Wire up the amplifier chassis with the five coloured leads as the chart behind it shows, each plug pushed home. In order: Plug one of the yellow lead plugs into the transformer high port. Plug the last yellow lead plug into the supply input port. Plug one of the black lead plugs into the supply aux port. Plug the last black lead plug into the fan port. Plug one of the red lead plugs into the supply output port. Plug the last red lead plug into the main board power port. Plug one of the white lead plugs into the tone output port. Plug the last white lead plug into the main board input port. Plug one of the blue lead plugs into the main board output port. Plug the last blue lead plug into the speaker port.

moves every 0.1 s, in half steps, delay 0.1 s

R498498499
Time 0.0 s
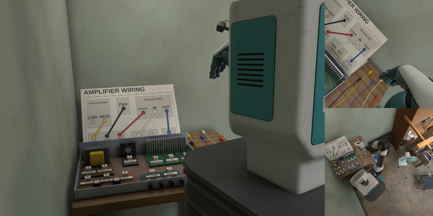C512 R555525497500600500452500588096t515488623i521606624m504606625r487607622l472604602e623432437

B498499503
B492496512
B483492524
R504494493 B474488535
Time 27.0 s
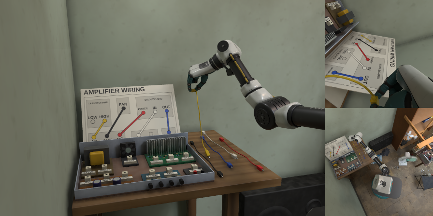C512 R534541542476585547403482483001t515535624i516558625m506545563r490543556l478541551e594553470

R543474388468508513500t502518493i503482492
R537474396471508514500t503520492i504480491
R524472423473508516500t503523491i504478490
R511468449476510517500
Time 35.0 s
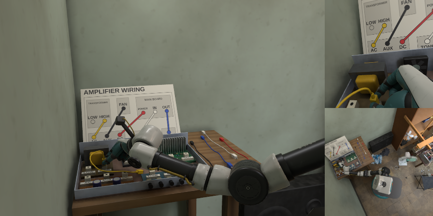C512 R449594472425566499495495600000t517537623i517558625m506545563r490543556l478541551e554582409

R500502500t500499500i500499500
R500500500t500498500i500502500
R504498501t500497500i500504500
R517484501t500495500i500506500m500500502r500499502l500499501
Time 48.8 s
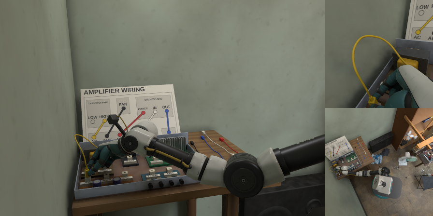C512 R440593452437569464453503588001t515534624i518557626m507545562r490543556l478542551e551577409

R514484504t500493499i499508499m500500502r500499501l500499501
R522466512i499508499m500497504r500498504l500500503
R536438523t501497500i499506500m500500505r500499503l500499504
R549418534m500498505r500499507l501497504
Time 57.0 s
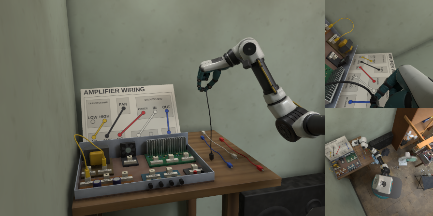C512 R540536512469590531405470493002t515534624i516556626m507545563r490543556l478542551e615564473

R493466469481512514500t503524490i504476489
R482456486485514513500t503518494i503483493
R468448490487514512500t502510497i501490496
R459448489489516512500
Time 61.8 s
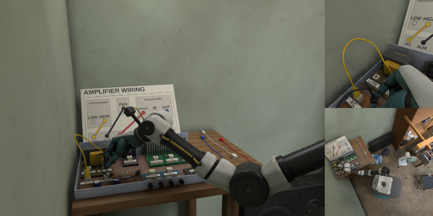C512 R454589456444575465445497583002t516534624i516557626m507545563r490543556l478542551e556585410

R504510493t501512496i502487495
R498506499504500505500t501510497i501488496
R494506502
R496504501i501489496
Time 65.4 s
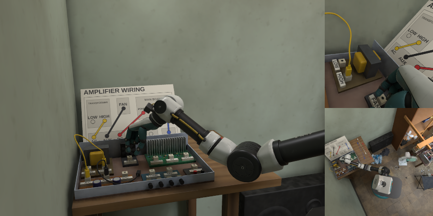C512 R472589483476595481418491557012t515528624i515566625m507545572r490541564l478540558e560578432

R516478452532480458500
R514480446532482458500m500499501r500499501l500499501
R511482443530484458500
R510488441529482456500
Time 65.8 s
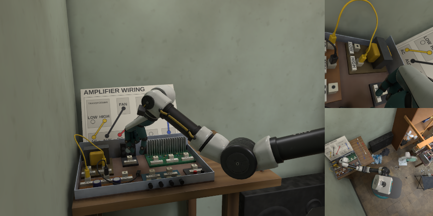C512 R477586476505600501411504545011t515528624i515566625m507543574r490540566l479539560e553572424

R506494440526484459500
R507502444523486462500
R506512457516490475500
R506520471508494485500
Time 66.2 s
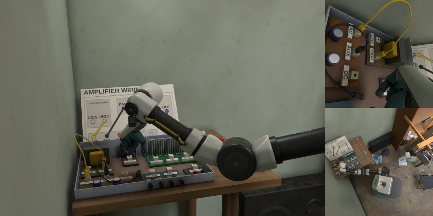C512 R479585466530594519410521538011t515528624i515566625m507543574r490540566l478539560e548568414

R504518484
R502506493
hold
hold
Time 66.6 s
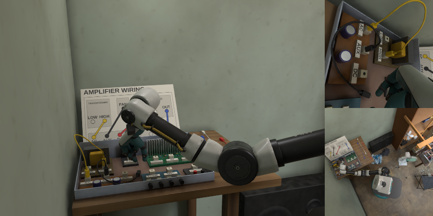C512 R479588463533592521410524537011t515528624i515566625m507543574r490540566l478539560e547569410

hold
R506498515501496504500t500503499i501497499
R512498534502492508500t501510498i502490498m500500499r500501498l501501498
R518496555504486513500t500504499i500497499m499500500r500501500l501500500
R518494564503482518500t501510497i501491497m500500498r500500498l500501498
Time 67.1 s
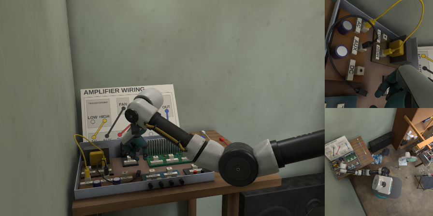C512 R480588468530593523408521534003t516534623i516560624m507543573r490540565l479539559e548571412

R521498567503480518500t499496501i499504501m500500501r500500501l500500501
R521502567505480517500t500503499i500496499m500500499r500500499l500500499
R520504565505480517500t500508498i501492498m500500497r500500497l500500497
R516506558505478519500t499495501i499504501m500500501r500500501l500500501
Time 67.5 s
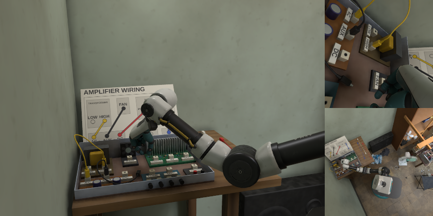C512 R483589481515595529403509522000t516536623i516558624m506543573r490540565l479539559e554576420

R506512521509478516500
R496520478512476511500m500500502r500500502l500500502
R486520442512476507500t500496501m500500501r500500501
R482514430512478505500
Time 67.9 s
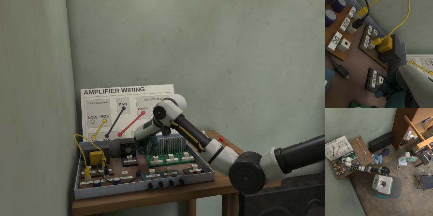C512 R483592484501594535400499507007t515531624i515563625m507543574r490540566l478539559e560583424

R479510427511484501500
R480510429508490498500l501500500
R480512437505496496500
R485518448503498495500
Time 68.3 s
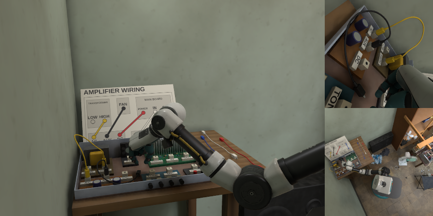C512 R479595471497591541400498497008t515530624i515563625m507543574r490540566l479539559e559588413

R491522469
R496526487
R499522498
R502512499
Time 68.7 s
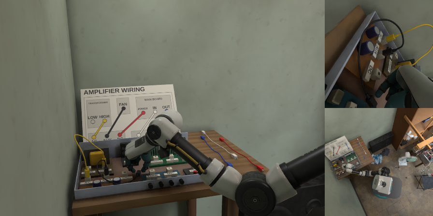C512 R477600466498591542400500496008t515530624i515563625m507543574r490540566l479539559e558590407

R501502498
R501498498
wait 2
Rt501503500i500498500
Rt501507498i501494498m500500497r500500497l500500498
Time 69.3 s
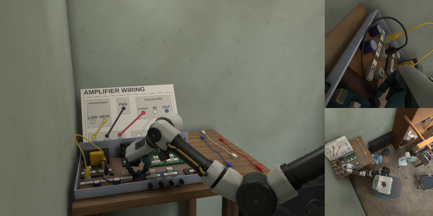C512 R478601466498591542400500496008t514530624i515563625m507543574r490540566l479539559e559591407

Rt502511497i502491497
Rt501510497i501491497m500500497r500500497l501500497
Rm500500497r500500497
Rm500500497r500500497l501500498
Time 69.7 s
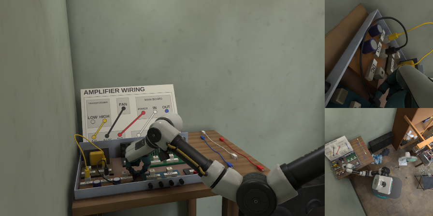C512 R478601466498591542400500496001t515535623i516559624m507543571r490540563l479539557e559591407

Rt501508498i501493498m500500497r500500497l500500498
Rt501509498m500500497r500500497l500500498
Ri501492498m500500497l500500498
R499488498t502510497i502490497m500500497r500501497l500501498
R500472500t502511497i502489497m500500497l500501498
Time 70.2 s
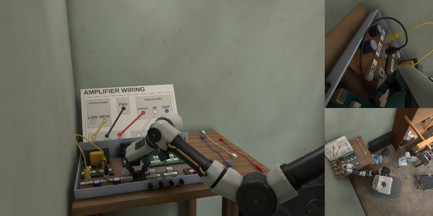C512 R478601466498591542400500496001t515535623i516559624m507544567r490540559l479539554e559591407

R499454504495506505500t502512496i502488496
R499446511487516514500m500501498r499501499l500501499
R497448513477526523500l500501499
R497456513473532529500r500501499
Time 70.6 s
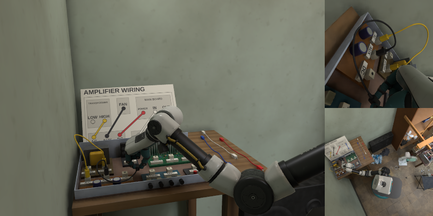C512 R477595467497592539400496501001t515535624i516558624m507544564r490541557l479541552e558588409

R499462517469536532500
R498466521468536532500
R496470524468534532500r499502499
R497472526470534533500
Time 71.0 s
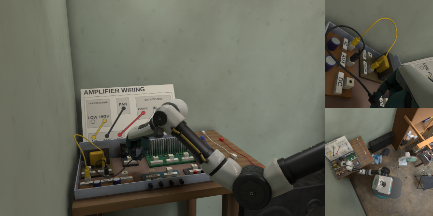C512 R476588470485596522406479526001t515535623i516558624m507545563r490542556l478541551e559588414

R497476526470536533500
R496478528469536532500
R495480526469536532500
R495482526469534532500
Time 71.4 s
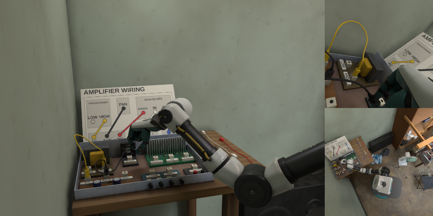C512 R475584475467594507421468552001t515535623i516558624m507545563r489543556l478542551e561589418

R495486526469536532500
R495488526469536532500
R495492526469536532500
R495496526468536534500
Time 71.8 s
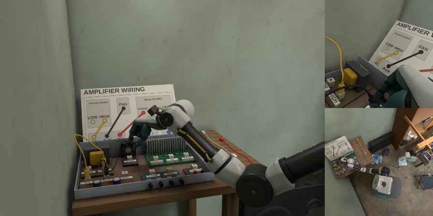C512 R473581480448586498443467575001t515535623i516558624m507545563r489543556l478542551e563591420

R495498526468536534500
R496502522469534532500
R497502519469534532500
R497508518469536532500
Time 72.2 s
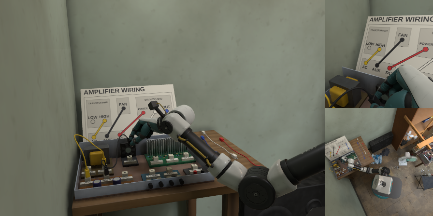C512 R471581486430571496470476592001t515535623i516558624m507545563r489543556l478542551e565593420

R496514516469536532500
R496518514473532529500
R498524509479524522500
R500532506487514514500
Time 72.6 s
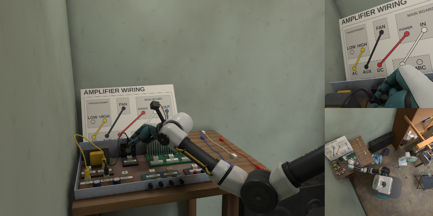C512 R469583489417555501495492600001t515535623i516558624m507545563r489543556l478542551e566595418

R501528502
R501514502499502502500
hold
hold
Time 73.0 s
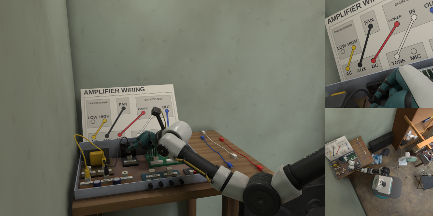C512 R469589491413550503502497600001t515536623i516558624m507545563r489543556l478542551e568596418

hold
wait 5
R504504493498500499500
R506510490
R502512493
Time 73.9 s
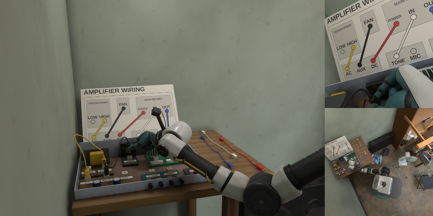C512 R469589490413550503502498600001t515536623i516558624m507545563r489543556l478542551e568597418

R498504499
R496502501
R496502501
R498504501
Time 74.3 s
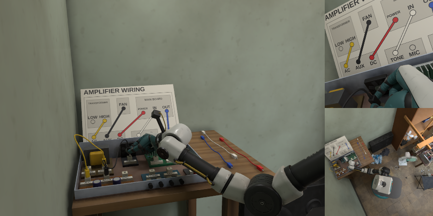C512 R469591490414550502502499600001t515536623i516558624m507545563r489543556l478542551e568597417

R500502500
hold
hold
hold
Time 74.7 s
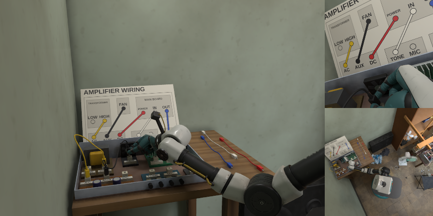C512 R469592491414550502502499600001t515536623i516558624m507545563r489543556l478542551e568597417

hold
R501502496t503515495i502486495
R501506496t504517494i503483494
R503508495t503519493i503481492
R501510496t504522491i504478490
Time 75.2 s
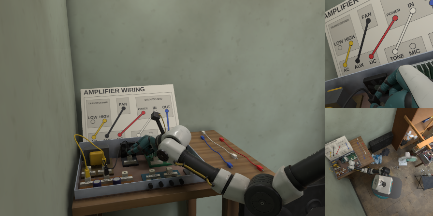C512 R469593490414550502502498600001t515536623i516558624m507545563r489543556l478542551e568597417

R500512494t503526489i504475488
R500516492t504529487i506473486
R500518492t504531485i506471484
R498520494498500499500t504530485
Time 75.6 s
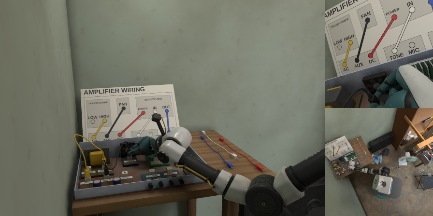C512 R469594490413550503502498600000t516536623i517558624m507545563r489543556l478542551e569598417

R498520494
hold
hold
hold
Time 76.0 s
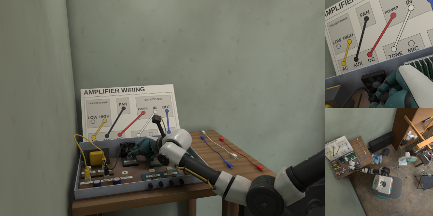C512 R469595490413549503502498600000t516537623i516558624m507545563r489543556l478542551e569598417

R500504494t501515495i502484494
R501498496t500499500i500499500
R501496496t500498500i500502500
R505494496t500496500i500504500
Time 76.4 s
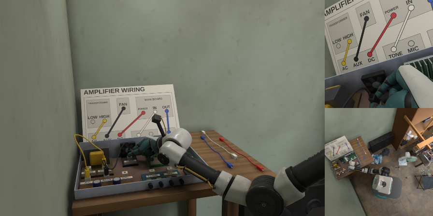C512 R469595490413550502502499600001t516536624i516560625m507545563r489543556l478542551e569598417

R516484498t500497500
R530470502501500498500
R547450514508496492500t500497500m500500501r500499501l500500501
R559434525514492482500t500496500m500500502r500498504l500500503
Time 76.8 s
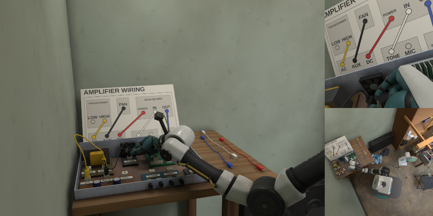C512 R473592490414551502502499600006t516533623i516563625m507545563r489543556l478542551e570599417

R559432531523486471500t499496501i499501501m500499507r500499503l500499503
R549438532529480463500m500499505r500498506l501498506
R545446533534476457500m499498505r500499504l501499503
R548448536536474457500i500501500m499499504r500500504l500500503
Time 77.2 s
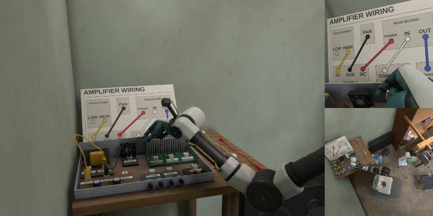C512 R484581497426567503490484598010t515529624i515565626m507543569r490541561l478540556e572597424

R555456539534476457500r500500502l500500502
R560462543534476457500r500500502
R564468544534474457500m500501502r500500502
R569474545534474457500r500500502l501500501
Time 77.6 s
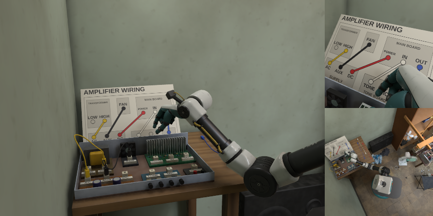C512 R495574506447584510467468589011t515528624i515566626m506542572r490541564l478540558e574592435

R575480545534474457500
R580488548534472457500m500501501l501499501
R582496547532472458500
R586504548532472458500
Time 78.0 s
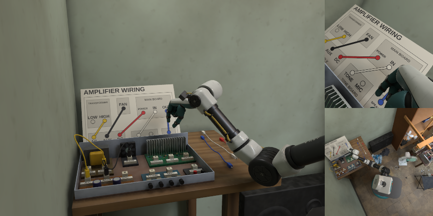C512 R511572516470593522442463572011t515528624i515566626m506543574r490541566l479539560e581589445

R593514549534472459500
R595520548534472459500
R597526547534472459500
R599528547532470460500
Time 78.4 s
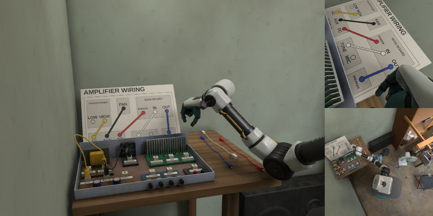C512 R529575527490591540420469552011t515528624i515566626m506544574r490541566l479539560e596589454

R598534545532470460500
R595538544535472461500
R591542543535472461500
R589544543533472462500
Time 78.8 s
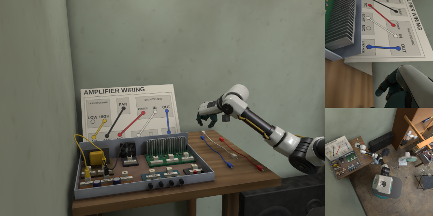C512 R549582537504581559406483529011t515528624i515566626m506544574r490541566l479539560e620588461

R587544542529476469500
R581548537522480475500
R560540527513488486500
R538530516
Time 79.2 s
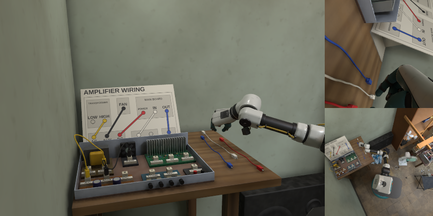C512 R565591546509567573401500512011t515528624i515566626m506544574r490541566l479539560e646577464

R519516507
R509504502499500502500
hold
hold
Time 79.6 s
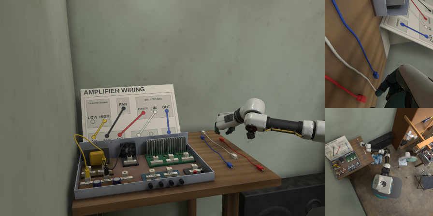C512 R568594548508567574401500511011t515528624i515566626m506544574r490541566l479539560e653571464

hold
R499510504502500499500
R499522511
R497534513502498499500
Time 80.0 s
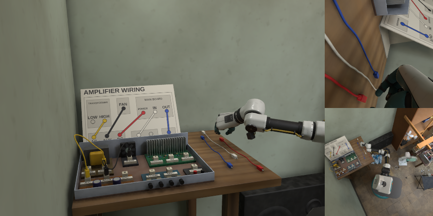C512 R568596548508567574401500511011t515528624i515566626m506544574r490541566l479539560e653572464

R499532511504498499500
R499528504
R502518499
R501506498
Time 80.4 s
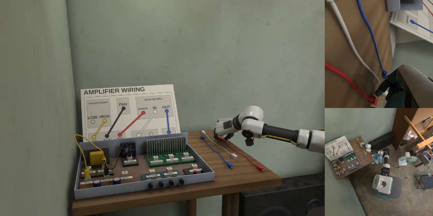C512 R568603551508566575400500510011t515528624i515566626m506544574r490541566l479539560e648580462

hold
hold
Rt500505500i500494500
hold
Ri501493500
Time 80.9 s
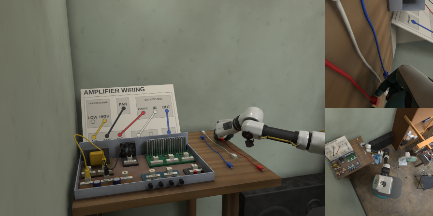C512 R568603551508565575400500510011t515529624i515565626m506544574r490541566l479539560e648581461

Rt500505500i501492499
Rt500504500i501492499
Rt500501500i501494499
Rt501509497i502488496m500500499r500500499l500500499
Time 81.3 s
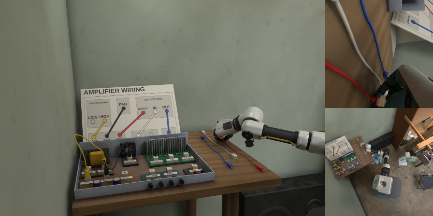C512 R568603551507565575400500510003t515534625i515560626m506544574r490541566l479539560e648581461

Rt502519493i504479492m500500497r500500497l500500497
R501490498t503525489i505473487l501500497
R501474498i505474488m500500497r500500497
R493444498t502524490i504473487m500500497r500500497l501501497
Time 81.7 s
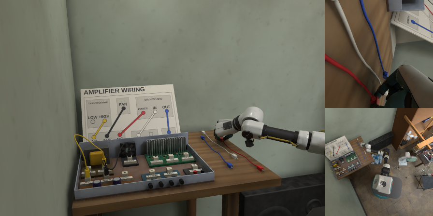C512 R568603551508565575400500510000t515536624i517559626m506544572r490540564l479539557e648580462

R479406500t502517494i503480492m500500497
R463386500498498501500t501510497i502487496m500500497r500500497
R447386503495498504500m500500497r500501497l500500498
R435396504493498504500t502511497m500500497l500500498
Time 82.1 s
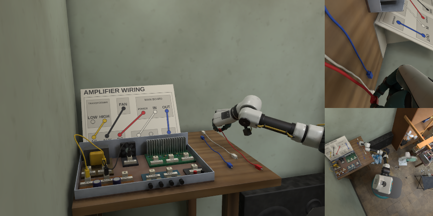C512 R564588551507566575400500510000t515536624i518558626m506544568r490540561l479540555e643578465

R424402503491496505500t502513496i501485494m500500497r500501497l500500498
R416402503489496505500t502512496i502487495m500500497l500501498
R413398502488496508500r500501498
R413392502484494509500t502515495i503485494m500501498
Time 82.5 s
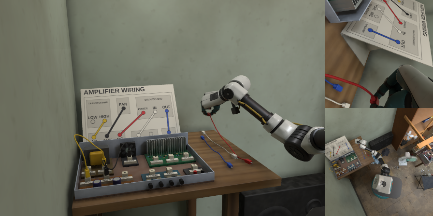C512 R550570553504571570400498507001t515535624i516558626m506544565r490541557l479540552e614578467

R421382500482494511500t502517494i503481493r500501499l500501499
R442376494479494512500t502515495i502484494r500501499
R474382480477494513500t502517494i502482493
R525406462475496513500t503520493i504479492
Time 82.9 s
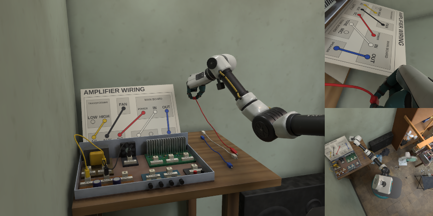C512 R534550553496579561400492504001t515535624i516558626m506545563r490542556l478541551e589558467

R567438442475496515500t502516495i503483494
R600464426475498515500t501512496i501487495
R606478420477498513500t502514495i498483493
R590482429477500513500t504517494i502481492
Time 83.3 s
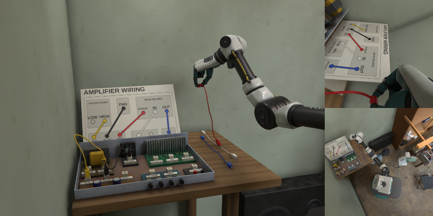C512 R543537543486587547402483503001t515536624i517558626m506545563r490543556l478542551e596554471

R565478442479502512500t504520492i504479491
R529468463480504512500t503522491i504477490
R499460473484506511500t503525490i504474488
R473450477487508512500t503524490
